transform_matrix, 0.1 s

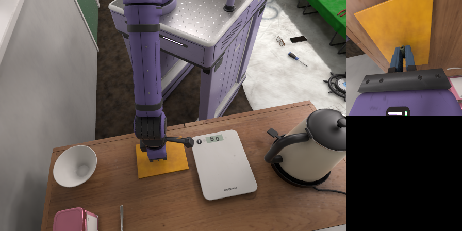R 781 347 38, 0 0 -100, 75 66 0, 10. Camera 963 590 713, -41 -36 -84, -57 82 -7
matrix: -0.657 0.754 -0.004 0.781 0.754 0.657 -0.001 0.347 0.002 -0.004 -1.000 0.038; gripper: 0.010

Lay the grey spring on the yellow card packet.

matrix: -0.702 0.712 -0.005 0.781 0.712 0.702 -0.002 0.346 0.002 -0.005 -1.000 0.026; gripper: 0.000
